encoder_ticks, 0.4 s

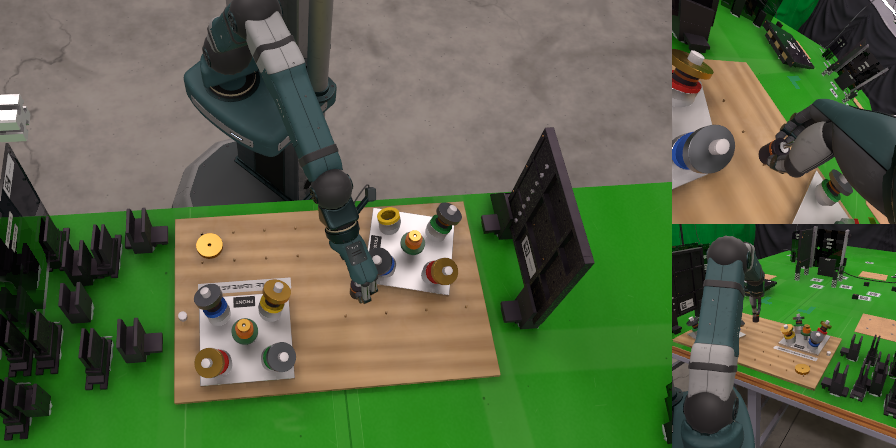R joints -67 27 90 25 0, 297 595 122, 1 2 -100, 39 92 2, 25, tips 15 27 124, 22 66 125, 4 67 125. Torso joints 486. Base. Camera 822 881 1448, -40 -27 -88, -65 76 6
1287,2357,3069,2331,2048,25,15,27,124,22,66,125,4,67,125,486,0,0,2048

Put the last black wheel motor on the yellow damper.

1237,2195,3254,2220,2060,10,16,41,120,21,56,122,5,61,123,486,0,0,2048
